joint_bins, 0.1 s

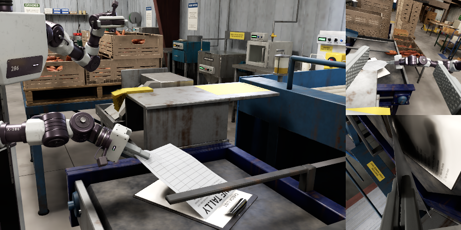R joints 33 32 -43 92 -13 -35 -22, 696 -136 116, 85 30 -43, -49 12 -86, 0. L joints -13 60 75 133 -60 45 -82, 337 300 505, 54 -84 -7, -84 -53 -3, 104. Torso joints 892. Camera 1074 -998 520, -32 91 -27, 94 34 1

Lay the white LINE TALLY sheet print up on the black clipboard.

128 126 127 120 127 133 128 0 128 128 128 128 128 128 128 255 128
